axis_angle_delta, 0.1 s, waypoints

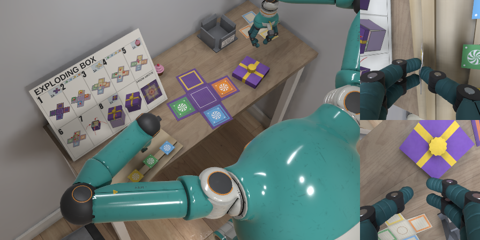R 522 -332 910, -1 -1 -100, 43 90 -1, 16, tips 0 -17 145, 12 16 146, -12 16 146. L 440 284 874, 39 6 -92, -91 -12 -40, 0, tips 0 7 145, 12 -6 146, -12 -6 146. Base. Camera -162 503 2021, 43 -29 -85, -56 -83 0

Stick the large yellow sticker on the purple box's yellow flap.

right position: 0.0 0.0 0.0; rotation: 0.99 0.03 0.10 0.1; gripper: 1.6; thumb: 0.0 -0.1 0.0; index: 0.0 0.0 0.0; middle: 0.0 0.0 0.0
left position: 2.3 -7.3 -0.7; rotation: 0.09 0.12 0.99 1.5; thumb: 0.0 -0.5 -0.2; index: 0.0 0.4 -0.2; middle: 0.0 0.4 -0.2
base: 0.0 0.0 0.0
